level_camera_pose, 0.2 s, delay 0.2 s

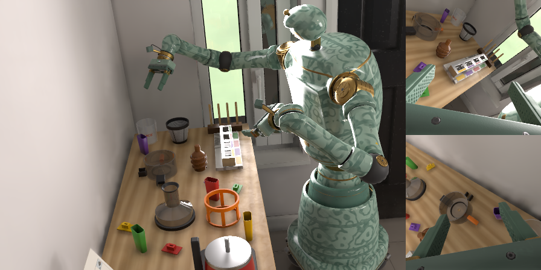R -286 737 1910, -42 67 -61, -76 10 64, 74. L 107 729 1480, -44 38 81, 72 -39 57, 110. Base. Camera 1040, -5 46 89, 99 10 0
R429684728458567439424510564074 L527682620456538581572461557110 B500500500

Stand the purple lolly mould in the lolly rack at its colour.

R421707729451573453433503574074
